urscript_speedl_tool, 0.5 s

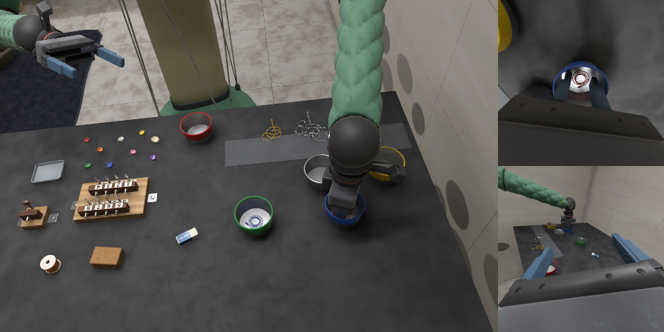R -375 484 670, 82 7 -57, -49 -41 -77, 110. L 118 715 427, -1 100 -3, -37 -3 -93, 34. Camera 1512, -9 78 61, 99 11 0

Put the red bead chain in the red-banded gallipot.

speedl(in_tool([0.000, 0.000, 0.000, 0.00, 0.00, 0.00]), a=5) # right
rq_move(0) # right
speedl(in_tool([0.000, -0.002, -0.004, 0.07, -0.01, 0.00]), a=5) # left
rq_move(255) # left
